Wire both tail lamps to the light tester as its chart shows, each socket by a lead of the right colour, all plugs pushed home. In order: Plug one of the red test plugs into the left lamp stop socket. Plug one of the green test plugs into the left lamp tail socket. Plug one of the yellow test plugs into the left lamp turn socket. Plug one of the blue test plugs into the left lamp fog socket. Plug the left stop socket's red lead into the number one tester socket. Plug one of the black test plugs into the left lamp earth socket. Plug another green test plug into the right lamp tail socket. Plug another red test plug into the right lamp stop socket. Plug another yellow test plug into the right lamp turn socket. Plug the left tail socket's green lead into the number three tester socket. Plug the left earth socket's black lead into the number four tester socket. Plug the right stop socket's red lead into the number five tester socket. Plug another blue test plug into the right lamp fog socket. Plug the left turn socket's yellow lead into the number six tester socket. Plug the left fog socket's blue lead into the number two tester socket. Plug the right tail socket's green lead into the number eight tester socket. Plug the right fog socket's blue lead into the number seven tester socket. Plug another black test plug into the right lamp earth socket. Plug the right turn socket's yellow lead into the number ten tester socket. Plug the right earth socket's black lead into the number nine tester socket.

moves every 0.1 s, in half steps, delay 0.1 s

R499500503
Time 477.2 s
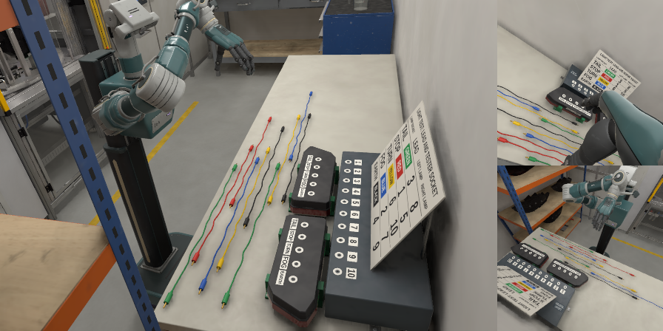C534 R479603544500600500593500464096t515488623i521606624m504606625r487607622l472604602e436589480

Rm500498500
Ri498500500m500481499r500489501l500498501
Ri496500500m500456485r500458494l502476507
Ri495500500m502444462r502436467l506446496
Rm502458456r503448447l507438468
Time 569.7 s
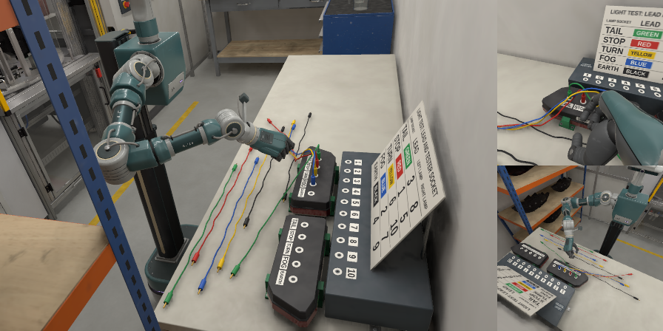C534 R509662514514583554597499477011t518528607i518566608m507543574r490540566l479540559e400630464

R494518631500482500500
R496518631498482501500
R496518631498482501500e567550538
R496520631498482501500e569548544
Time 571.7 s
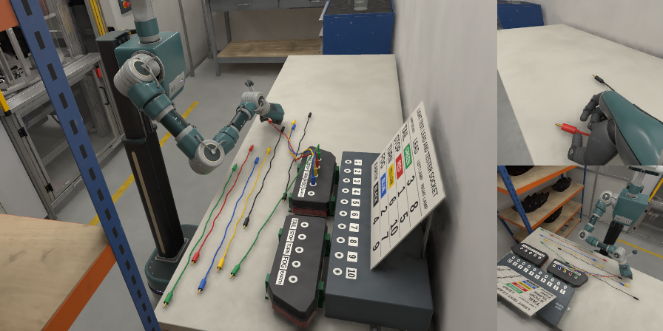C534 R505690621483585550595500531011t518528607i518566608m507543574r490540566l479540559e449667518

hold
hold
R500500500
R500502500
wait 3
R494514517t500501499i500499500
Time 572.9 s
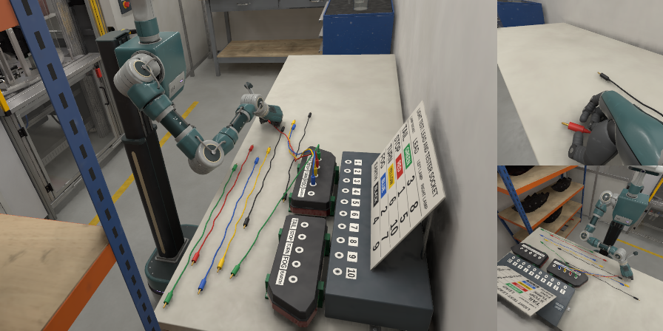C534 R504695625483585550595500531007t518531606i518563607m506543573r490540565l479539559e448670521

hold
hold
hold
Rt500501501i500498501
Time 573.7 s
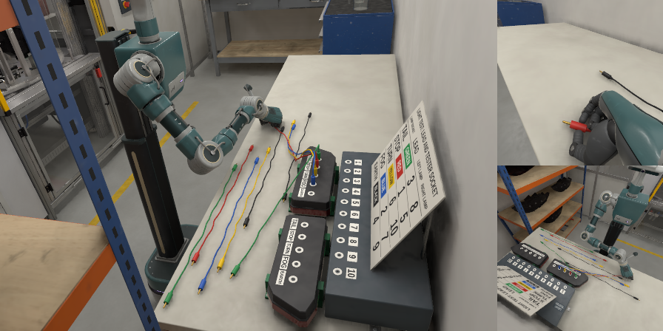C534 R504697626484585550595499531003t518534607i519560608m507543574r490540566l479539560e447670522

Rt499501498i500496498
Rt501510494i502490494m500500497r500500497l500500498
R496508501t502517490i504484490
Rt502518490i504484490m500500497r500500497l501500497
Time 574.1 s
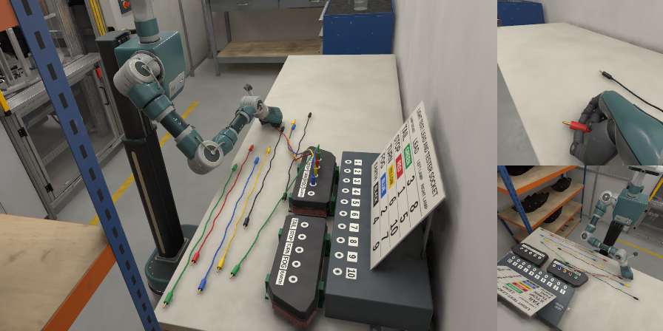C534 R504697626484585550595499531000t518535605i519557607m507543573r490540565l479539559e447670522

Rm500500497r500500497
Rm500500497r500500497l501501498
Rm500500497r500500497l501500498
Rm500500497r500500497l500500498
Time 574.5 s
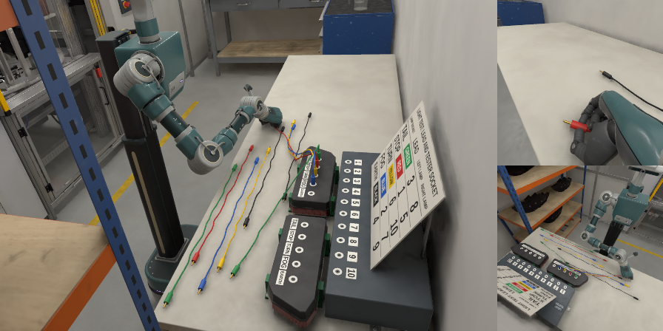C534 R504697626484585550595499531000t518535605i519557606m507543569r490540561l479540556e447670522

hold
R497500499m500500497r500501497l500500498
R495474493497500499500
R495442483494498496500m500500497l500501498
R491426445488496492500t501513493i502487493m500501498r500501498l500501498e521462451
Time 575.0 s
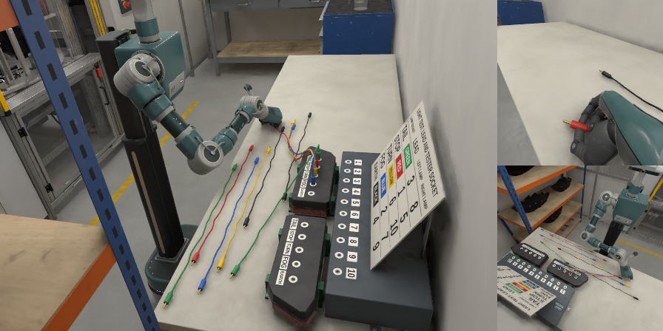C534 R504695625484585550595500531000t518536605i519557607m507543565r490541558l479540553e448670522

R487432408480494488500t501510495i502490495m500501498e511452420
R482442384477494485500t501512494i502488494m500501499r499501499l500501499e496450405
R480450379477492485500t502514492i501486492r499502499
R480454379477492485500t502516491i502485491
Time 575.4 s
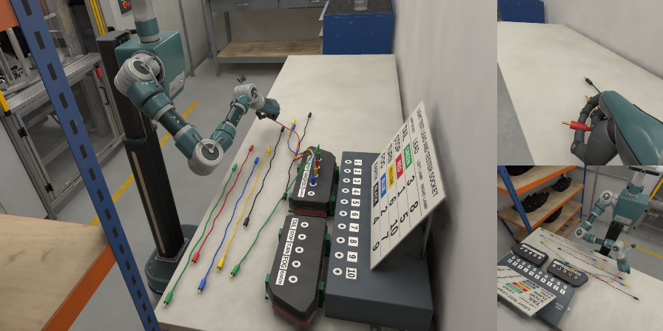C534 R502681608490592539594495534000t518535606i519557607m507544563r490542556l478541551e449661507

R482454378477492485500t503517490i504484490
R482456378478492487500
R482456378478494487500
R486456379477494485500t502517490e435430412
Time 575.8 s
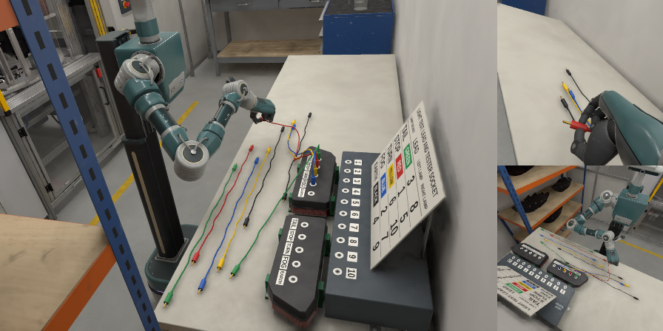C534 R498672581499597523591491540000t518535605i519556607m507545563r490543556l478541551e441650487

R493456380476492484500e432422422
R507454383476492484500
R521452386474492484500t502513493i503487493
R541450393474492484500t501509496i502491496m500501499l500501499
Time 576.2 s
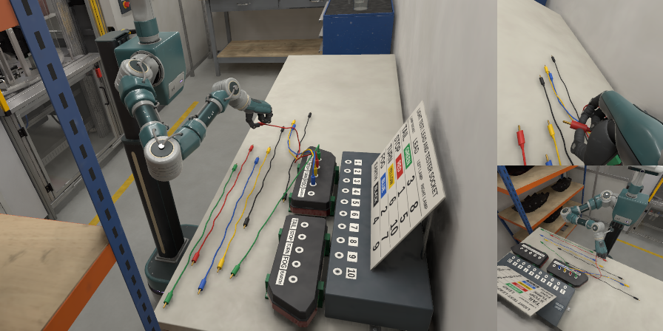C534 R498663554510599507588488546000t518536605i519556607m507545563r490543556l478541551e428635471

R560450401474492482500t501507497i501492497
R577452413474492482500t501508496i502491495
R591454425474494482500t501511494i502489493m500500501
R602456438476494484500t502513493i503488492l501499501
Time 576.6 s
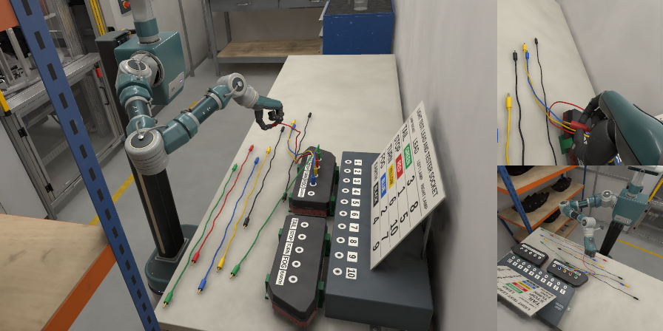C534 R510652532522597489583487554001t518535606i518557608m507546562r490543555l478542550e423626466

R609458448476494484500t502514492i503486491
R611460454476494484500t502516491i503485490
R614462457478494483500t503518490i504484489e562482527
R614462457478494483500
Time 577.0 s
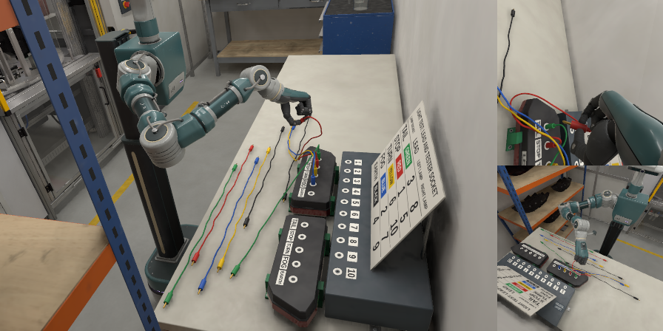C534 R536642517535590472579488560001t518535606i519556607m507545563r490543556l478542551e437622471

R614462457478494483500
R612478457476492482500t502517490
R603500461473492481500
R568544475476494482500
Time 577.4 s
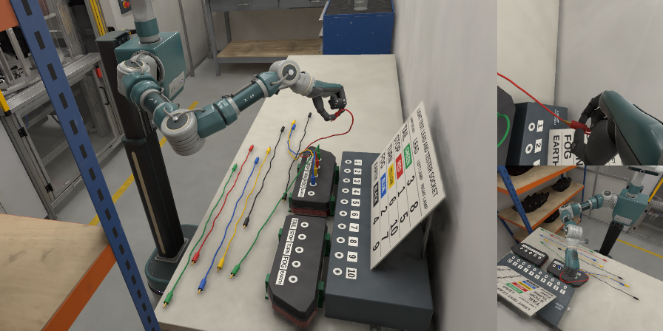C534 R558636508545581462575489565000t518536606i519556607m507545563r490543556l478542551e447619477

R531582492478494483500
R506604500481494484500
R497602503484494487500
R496590506488496492500t502513493i503487492m500500499e487542505
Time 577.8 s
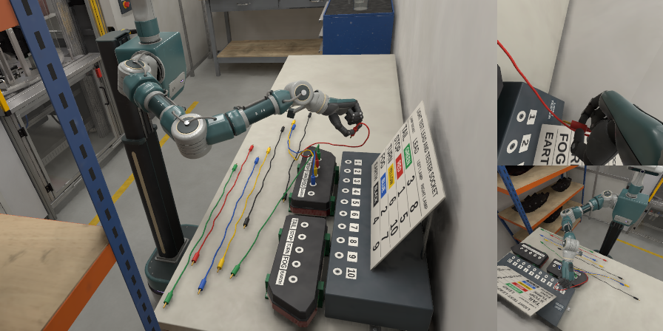C534 R568652504556567452570492571000t518536605i519556607m507545563r490543556l478542551e448630481

R498570505t501509496i502491495l500501499
R498538505497500497500t501507497i502492496
R497514503
hold
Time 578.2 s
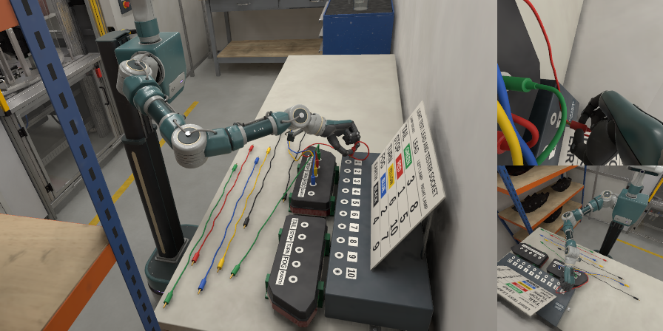C534 R568664504559563450569493572001t518535606i519557607m507545562r490543556l478542550e447634481

hold
hold
hold
R497506503505496496500
R495512504510494494500
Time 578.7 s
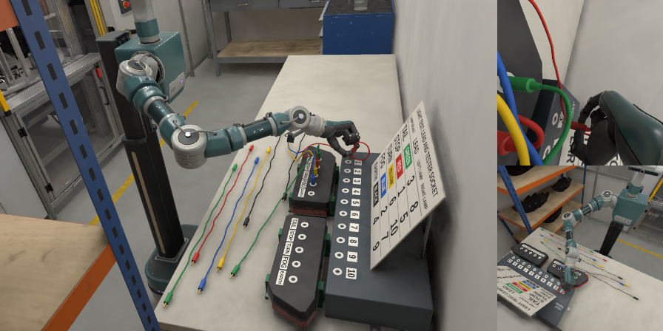C534 R568665504559563450569492572001t518535606i520557608m507545562r490543555l478542550e446635481

R494514502509496494500
R495510504
R496510506
R496508506
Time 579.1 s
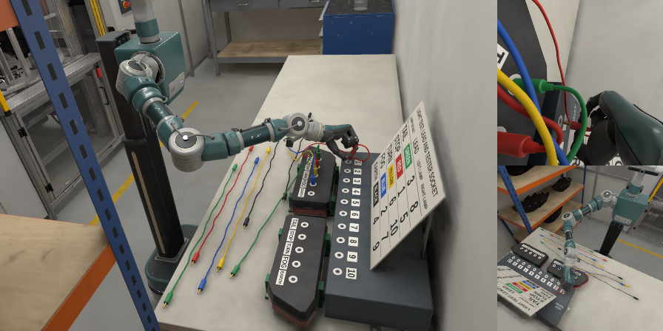C534 R568667504563563454567487573001t518535606i520557608m507545562r490543555l478542550e444636481

R494506507
R492502507
R491504510t502509496i500491495m500500501l501499501
R491506510t503511495i501489494
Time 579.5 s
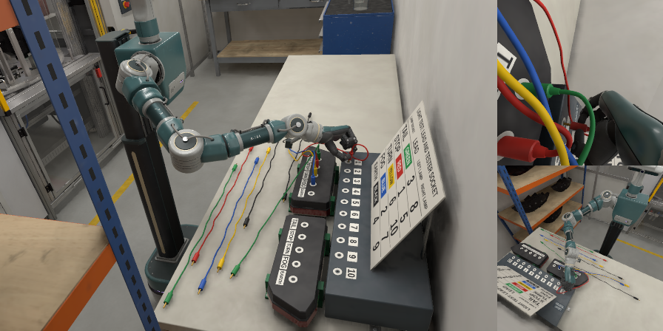C534 R567668505563563454567486573001t517535606i520557608m507545562r490543555l478542550e444638481

R492510507t503513494i502488493
R494512507t503516492i503486492
R496516506t503517490i503484490
R498514505t503519489i504483489
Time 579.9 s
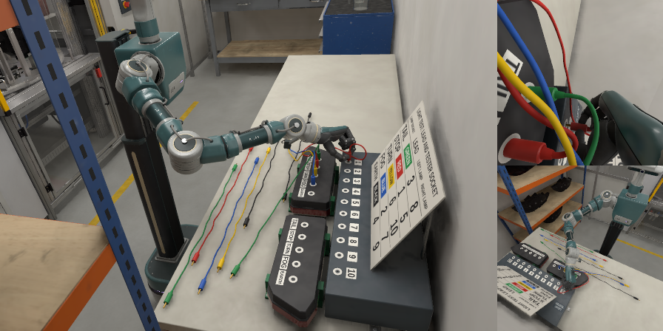C534 R566670506563563454567486573001t517535606i519556607m507545563r490543556l478542551e443639481

R497514503
R497516503
R497518503
R497520503
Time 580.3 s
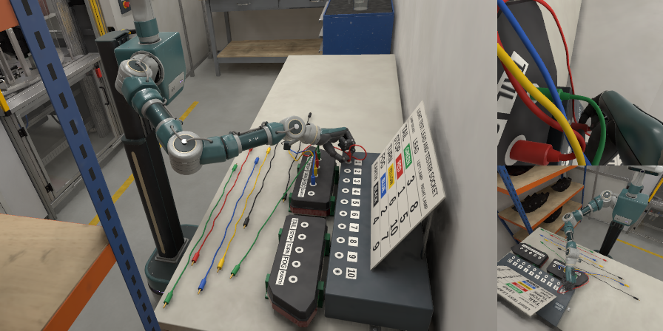C534 R566670506563563454567486573001t515535606i519556607m507545563r490543556l478542551e443639481

R497522503
R499524503
R499520503
hold
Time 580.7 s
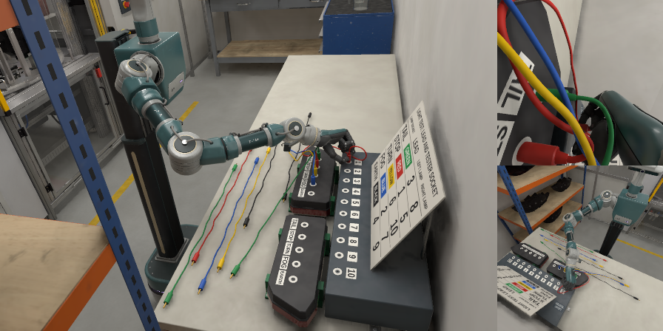C534 R566672506563563455567486573001t515535606i519557607m507545563r490543556l478542551e443640482

R497518503499500503500
hold
R499516503t505518490i504483490
R499508503t504513493i502489493m500499502r500499502l500499501
R499500503500500500500t503502499i500500498m500498507r500497506l501498506
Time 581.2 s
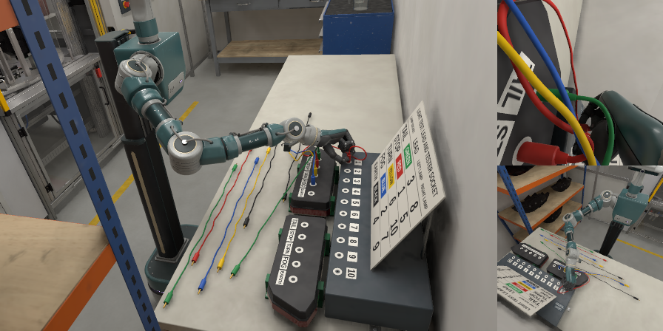C534 R566672506563563454567486573001t515535606i519556607m507545563r490543556l478542551e443640482

R499498503t502494500i499508500m500499507r500498509l501498505
Rt502493501i499509501m500499505r500498508
Rt502493501i499509501r500500506l500500502
R497496503501500502500t501497501i500504501m499500503r500500504l500500502
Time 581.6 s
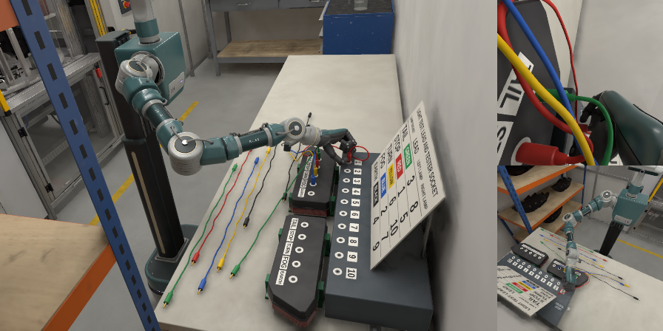C534 R566672506563563455566486574009t517529606i518564607m507543569r490540564l479539556e443640481

R484486513508498510500i500501500m499500504r500500504
R468472523516498519500t500501500i500499500m499500506r500500503l500500502
R464456527527496530500m500500503r500500501
R463444526534494538500r500500499
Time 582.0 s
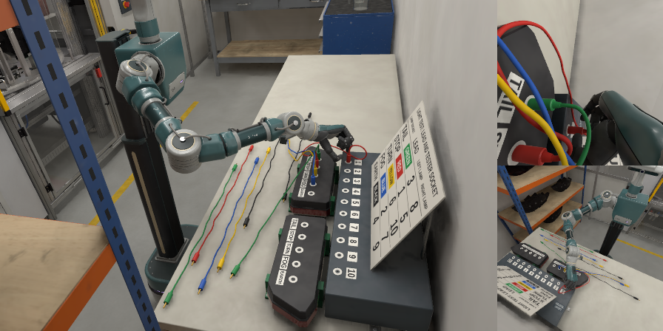C534 R561667510555575464567486573011t518528607i518566608m506543575r490540568l478539559e443633478

R464428523535494540500r500500498
R459418516529498536500
R439426492510506520500
R415448469491516504500
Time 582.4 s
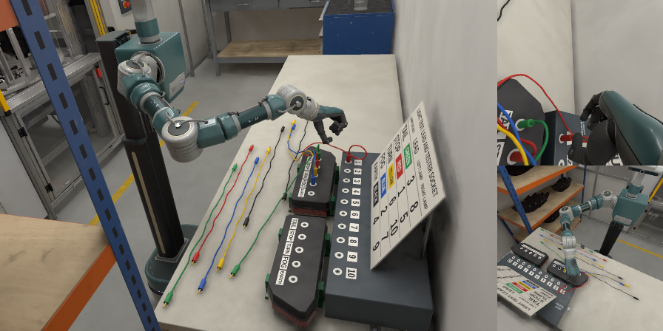C534 R553654513537591480569487572011t518528607i518566608m506543575r490540567l478539559e444625476

R395476453481522495500e410476447
R389500449478522494500e402482453
R391516449478520494500
R396526451478520494500
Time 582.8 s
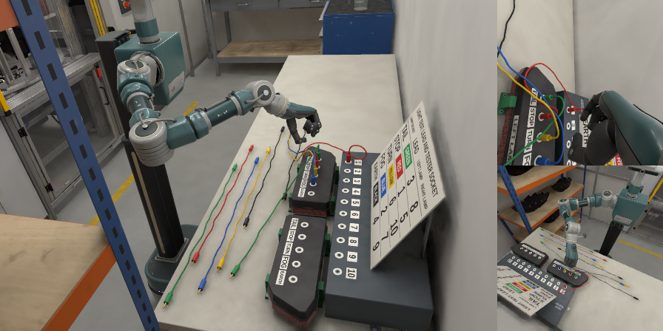C534 R531650502536585463578494562011t518528607i518566608m506543575r490540567l478539559e427619466

R410546458478522494500
R429568468476522494500
R457586483478520494500
R481594495481518495500
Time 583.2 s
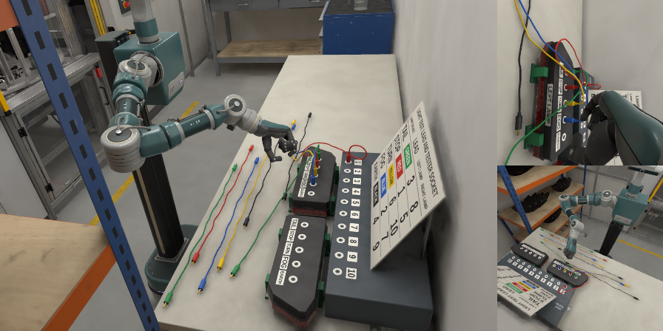C534 R514661493533576444587498550011t518528607i518566608m506543575r490540567l478539559e409620462

R494596502483516494500
R497594503483516494500
R497584503488510496500
R499572503493506499500e511532513
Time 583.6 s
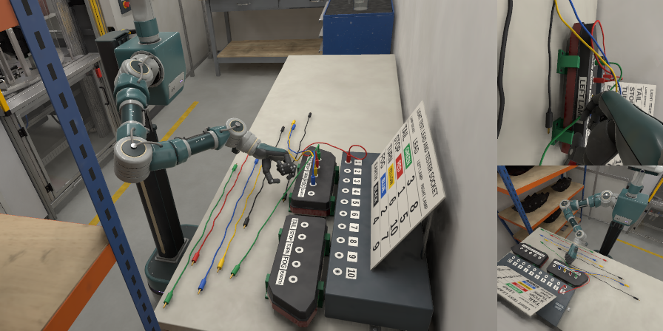C534 R512684492529567432592500539011t518528607i518566608m506543575r490540567l478539559e412633466

R499542503
hold
hold
hold
R500516496
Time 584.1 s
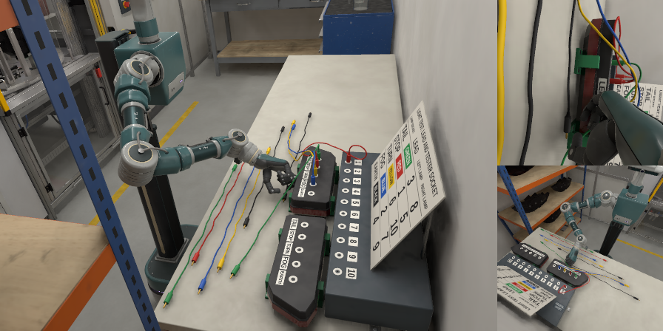C534 R512689492528566431593500538011t518528607i518566608m506543575r490540567l478539559e413635467

R503532490499502498500
R503538490
R505530491
R507518495r500500499
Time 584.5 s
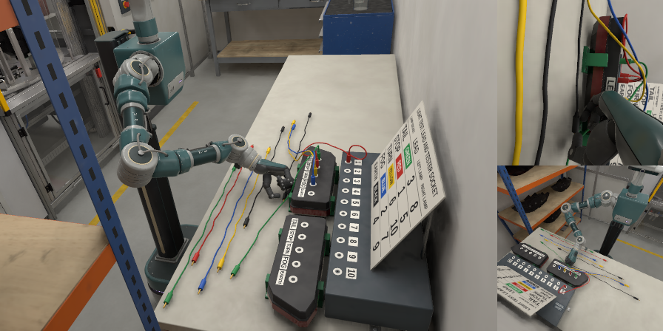C534 R512695491529566430593499538010t518528607i518565608m506543575r490540567l478539559e412638468

hold
hold
Rt501501500i500500501
Rt500505500i500496500
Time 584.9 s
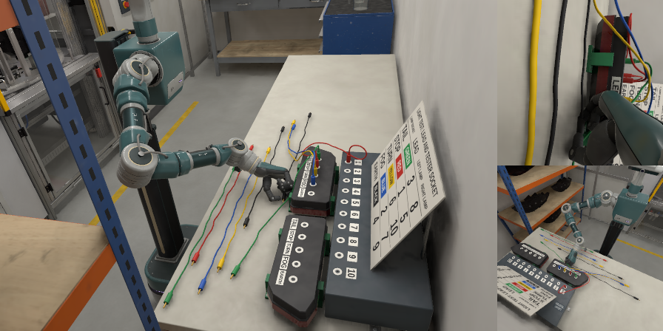C534 R512696491530566431592499538010t517529606i518564608m506543575r490540566l478539559e412638468

Rt501505500
Ri501495500
Ri501495500
Rt501502498i501496498m500500499l501500500
